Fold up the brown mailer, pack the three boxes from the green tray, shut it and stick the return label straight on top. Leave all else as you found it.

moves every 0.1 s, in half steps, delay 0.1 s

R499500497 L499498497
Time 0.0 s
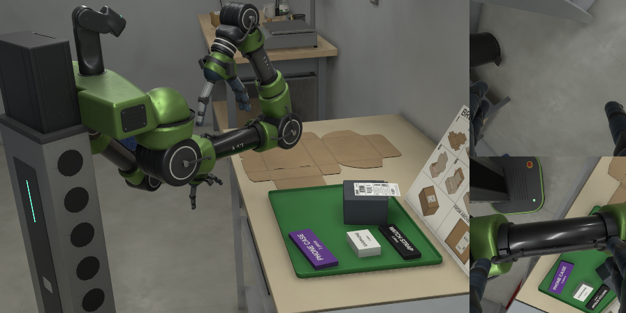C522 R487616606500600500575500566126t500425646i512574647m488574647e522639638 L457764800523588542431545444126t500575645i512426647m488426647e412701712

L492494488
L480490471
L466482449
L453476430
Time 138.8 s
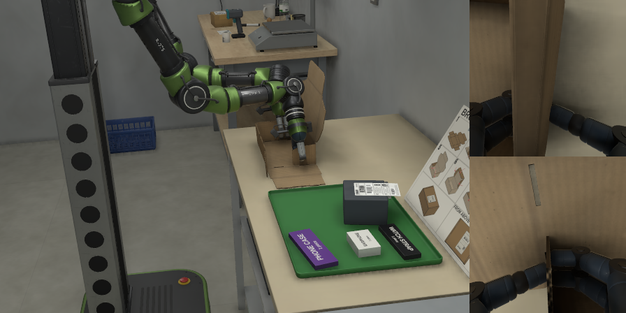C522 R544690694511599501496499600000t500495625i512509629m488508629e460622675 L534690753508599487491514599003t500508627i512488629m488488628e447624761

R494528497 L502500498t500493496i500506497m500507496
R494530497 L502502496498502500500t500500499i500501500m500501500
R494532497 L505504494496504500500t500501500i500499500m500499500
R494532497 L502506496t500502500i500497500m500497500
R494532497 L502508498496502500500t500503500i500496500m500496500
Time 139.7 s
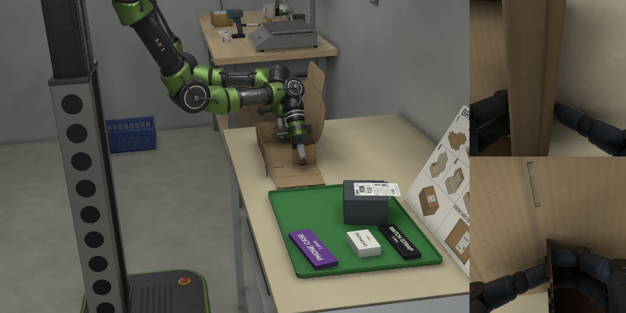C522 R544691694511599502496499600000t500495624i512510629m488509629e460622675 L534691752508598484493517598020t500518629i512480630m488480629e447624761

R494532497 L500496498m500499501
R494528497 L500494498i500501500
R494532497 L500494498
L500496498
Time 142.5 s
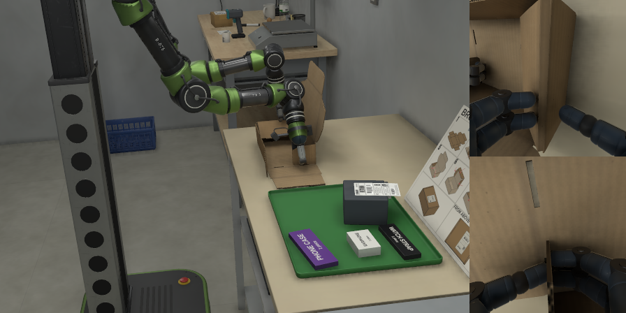C522 R544692694511599502496499600000t500495624i512509628m488508629e461622675 L534675755512586450497551586022t500520629i512480630m488482630e443626768

L502500500
hold
hold
L500500500t500495500i500505500m500505500
L500498502
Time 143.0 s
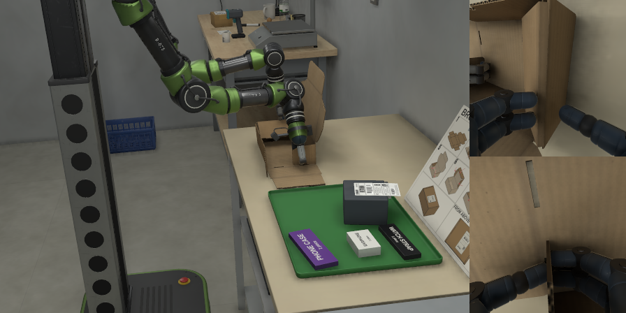C522 R544692694511599502496499600000t500495624i512509628m488508629e461622675 L534675755512585448497553585021t500520629i512481630m488481630e443626768

L500498504t500495500i500502500
L499500506t500500499m500499500
L499502508t500498498i500503498m500501499
L499502508t500497498i500504498m500503499
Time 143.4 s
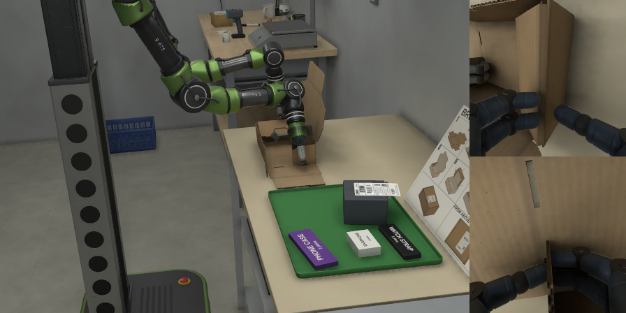C522 R544692694511599502496499600000t500495624i512509628m488508629e461622675 L534674756512585448497553585014t500515629i512484631m488485630e443626769

L501502510t500496499i500505498
L501502508t500497499m500503499
L501504506t500497499i500503499m500502499
L502504504t500500501i500500501m500500501
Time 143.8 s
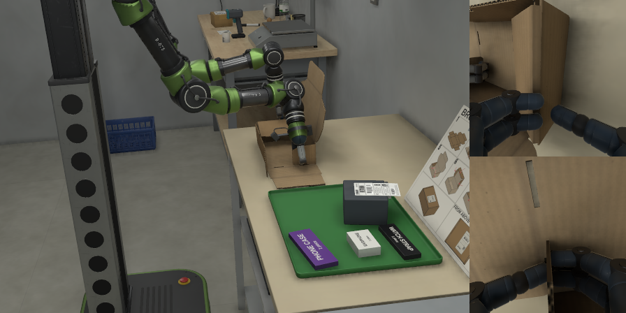C522 R544692694511599502496499600000t500495624i512509628m488508629e461622675 L534674758512585448497553585006t500511627i512488629m488489629e442626769

Lt500495498i500504499m500505499
Lt500500501i500500501m500500501
L502500500t500496499i500504499m500504499
Lt500504503i500499502m500498502
hold
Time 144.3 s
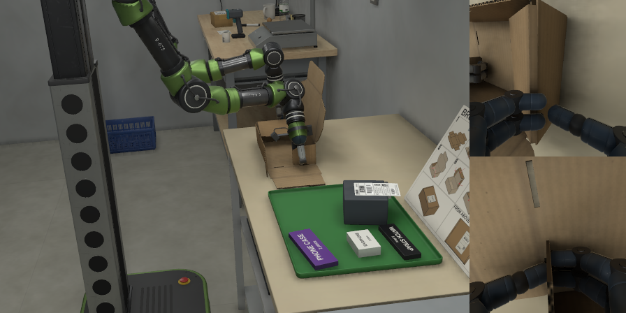C522 R544692694511599502496499600000t500495624i512509628m488508629e461622675 L534675758512585448497553585000t500508627i512491629m488491629e442626769

L500500500498500500500t500507502i500494501m500494501
L500500500492502499500
L502502500484502498500
L502502498474502497500i500499500
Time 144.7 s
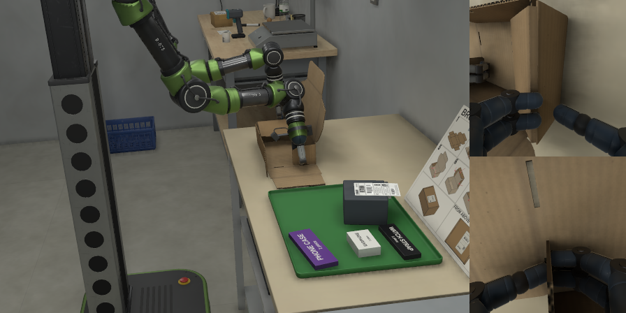C522 R544692694511599502496498600000t500495624i512509628m488508629e461622675 L534674758512583446498555583011t500515629i512486630m488486630e442626769

L502502498466504497500
L503502492460504496500
L503502486460504496500
L504502480468502497500
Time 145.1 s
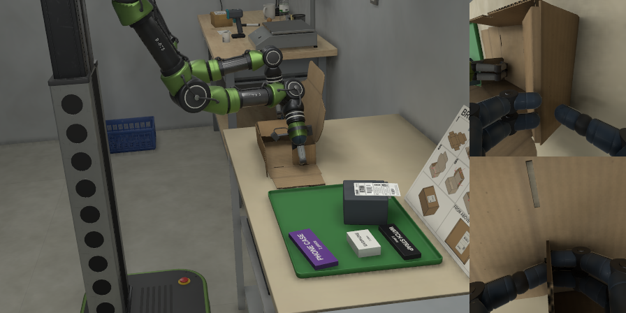C522 R544692694511599502496499600000t500495624i512509628m488508629e461622675 L534674757512570429501571570013t500515629i512485630m488486630e442626772

L504502478476502498500
L504502480486500501500
L504502484
L501502490498500500500
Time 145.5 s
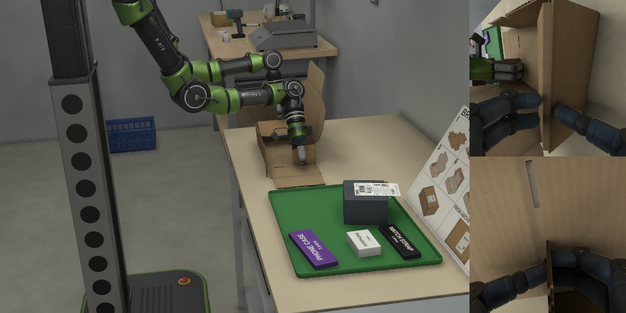C522 R544692694511599502496499600000t500495624i512509628m488508629e461622675 L534674753512559420502580559013t500515629i512486630m488486630e443626773

hold
hold
L501502492496500500500
L501502492490502499500
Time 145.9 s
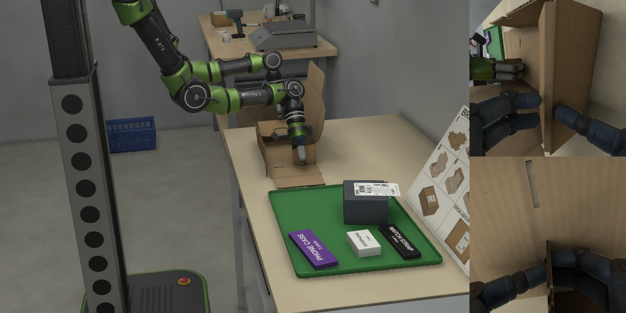C522 R544692694511599502496499600000t500495624i512509628m488508629e461622675 L534674753512558420502581559013t500516629i512486630m488486630e442626773

L501502490484502500500t500500501
L501504486482502500500t500499501
L502504484482502500500
L502504484486502499500
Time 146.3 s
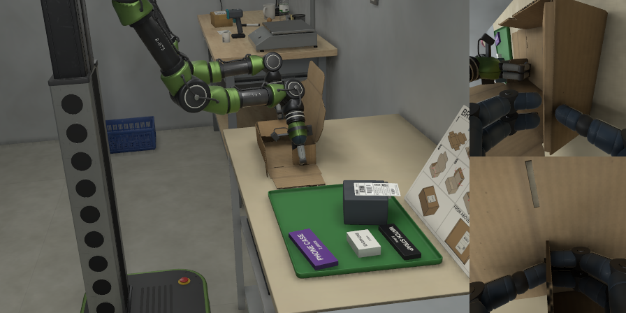C522 R544692694511599502496499600000t500494624i512509628m488508629e461622675 L534674753512551415503585552013t500516629i512486630m488486630e443626774

Lt500499502
L502502484496502500500
hold
Lt500500503
hold
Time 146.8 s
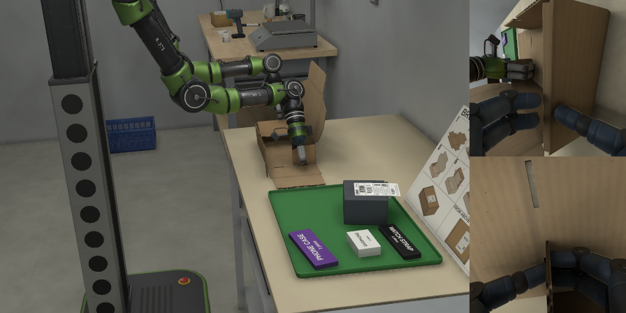C522 R544692694511599502496499600000t500494624i512509628m488508629e461622675 L534674753512547413504588548013t500516628i512486630m488486630e443625775

hold
Rt500505498i500494498m500494498 L502502484
R494528497t500499500i500499500m500499500 L501504486
R492520497498498502500t500499500i500501500m500501500 L501504488498500500500
R492510495500498502500t500498500i500503502m500504500 L501502492
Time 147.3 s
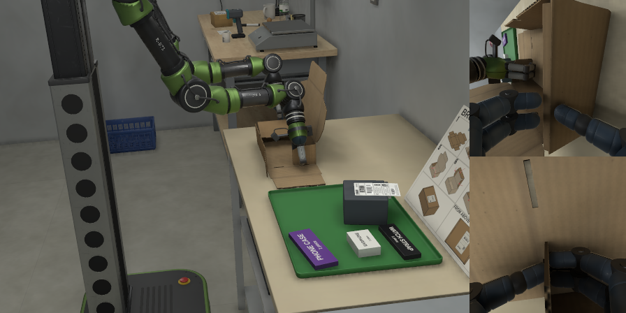C522 R544693694511599502496499600000t500492624i512508626m488507628e461622675 L534674753512547413504588548012t500515629i512486630m488486630e443626775

R493500493i500504503m500504501
R493492493502500500500t500498501
R494490495i500504503m500502501
hold
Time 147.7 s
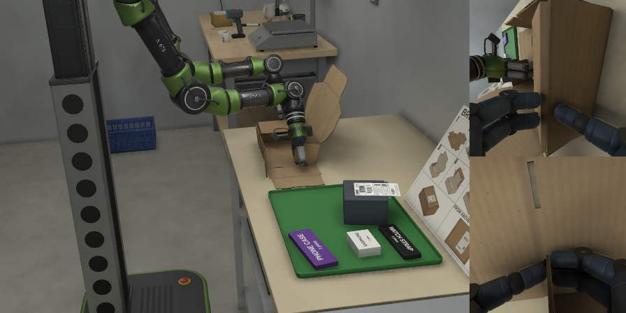C522 R544692693510600502496498600004t500490625i512511628m488511629e460622675 L535674752512546412504588547013t500515631i512485630m488486630e443626775

Ri500500501
Ri500499500 Lt500500499
R498500500
hold
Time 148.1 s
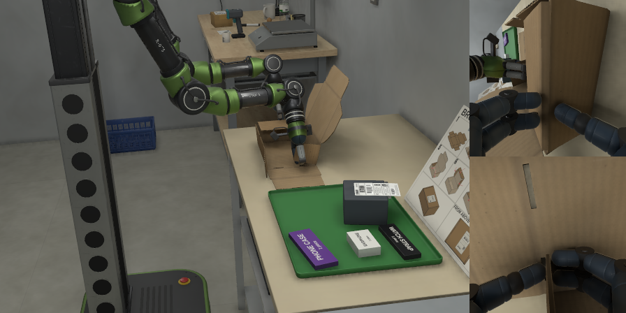C522 R544692693510599503496498600005t500490625i512512629m488511629e459623674 L535674752512546412504588547013t500516630i512485630m488486630e443626775

Lt500500499
hold
Rt500501499
L498500500
hold
L496500500
Li500501500
hold
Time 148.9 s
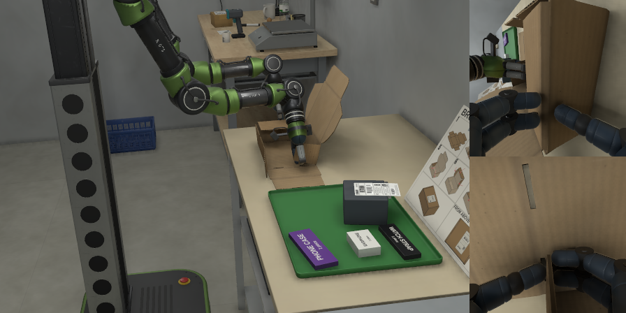C522 R544692693510599503496498600004t500490624i512512629m488511629e459623674 L535674752512546412504588547013t500515630i512485630m488486630e443626775

hold
Rt500494505i500498502m500498502 Li500501500
R498498500i500497502m500497502
Ri500497501m500496501
Ri500495500m500495500
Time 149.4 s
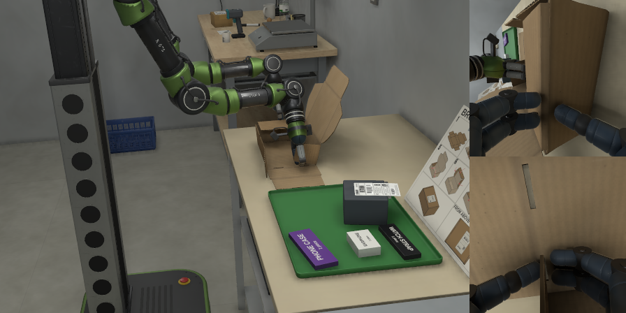C522 R544692694510599503496498600008t500485629i512510631m488510631e459623674 L534674752512546412504588547013t500515630i512485631m488486630e443626775

R498498498i500495500m500495500 Li500502500
Ri500495500
Rt500504498i500498498m500498498
Rt500510495i500496496m500495496
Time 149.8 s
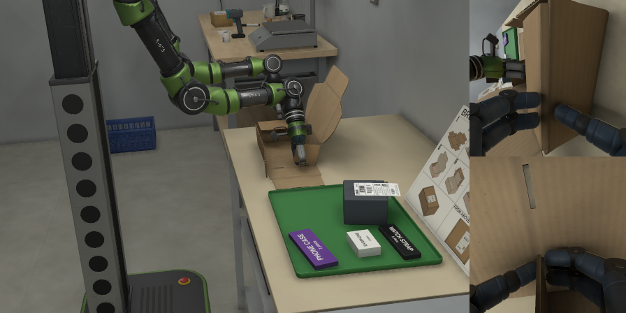C522 R544692693510599503496498600003t500485629i512505631m488505631e459623674 L534674752512546412504588547013t500515630i512485631m488486630e443626775

Rt500514492i500493495m500491494
Rt500513492i500492495m500491494 L496500498
Rm500490494 Li500502499
Rt500509495i500494497m500489495
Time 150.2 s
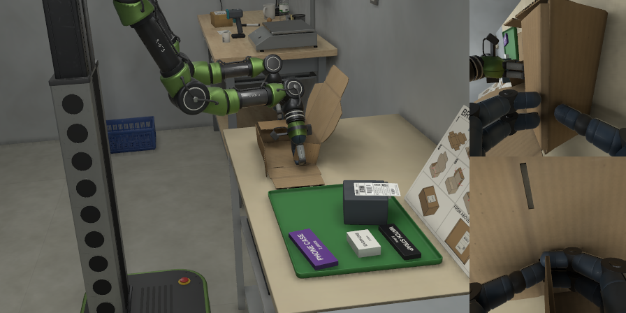C522 R544692693510599503495498600000t500491626i512501627m488504629e459623674 L534674752512546412504588547013t500515630i512485631m488486630e442626775

Rm500489495
Rt500509495 Li500503499
Ri500494496m500488494
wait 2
R498504498 Li500503498
R496514498
